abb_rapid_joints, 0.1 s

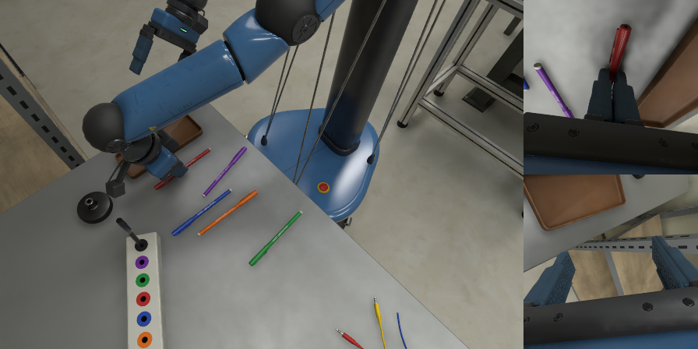R joints -19 -12 115 0 -53 104, 506 -69 107, 72 25 -64, 67 -4 74, 94. L joints -10 43 34 6 -96 -163, 571 107 16, -34 -5 -94, 14 -99 0, 7. Torso joints 732. Camera 644 517 651, -29 -40 -87, -82 58 0
T_ROB_R: MoveAbsJ [-18.9,-11.9,115.2,0.2,-53.3,104.5], vmax, fine, tool0;
T_ROB_R: g_MoveTo 94.0;
T_ROB_L: MoveAbsJ [-9.7,42.8,33.9,6.3,-95.7,-162.6], vmax, fine, tool0;
T_ROB_L: g_MoveTo 6.9;
Set_torso [732.4];

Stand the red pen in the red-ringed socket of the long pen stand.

T_ROB_L: MoveAbsJ [-9.8,41.4,38.1,6.3,-98.2,-161.7], vmax, fine, tool0;
T_ROB_L: g_MoveTo 5.4;
